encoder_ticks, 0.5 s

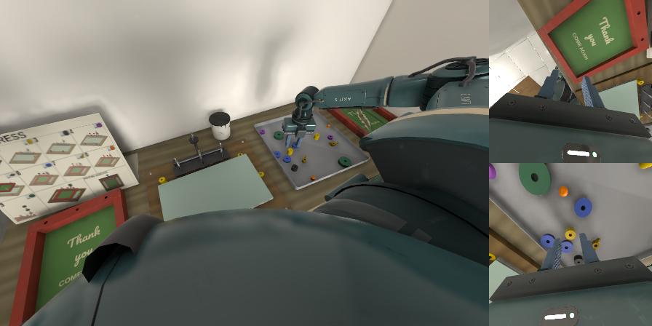R joints 85 77 -111 95 -94 64 -131, 400 -459 865, 0 -1 -100, -49 -87 0, 35. L joints 92 87 -85 129 -86 96 -92, 317 351 1044, -1 1 -100, 71 -71 -1, 45. Torso joints 446. Base. Head -31 53. Camera 93 -38 1366, 52 -31 -80, -51 -86 0
3012,2920,783,3123,979,2775,554,35,3089,3037,1081,3520,1075,3138,996,45,446,0,0,2048,1696,2651

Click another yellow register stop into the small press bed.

2971,2896,772,3098,972,2726,559,35,3089,3037,1081,3520,1075,3138,996,45,446,0,0,2048,1697,2651
